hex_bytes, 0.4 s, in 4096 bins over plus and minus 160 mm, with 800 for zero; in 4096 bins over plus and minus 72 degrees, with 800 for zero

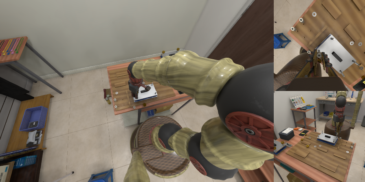R -5 647 317, 0 100 0, 47 0 88, 15. Camera 763, 0 88 47, 100 0 0

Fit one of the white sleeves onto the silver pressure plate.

8007FC820800800800EB0
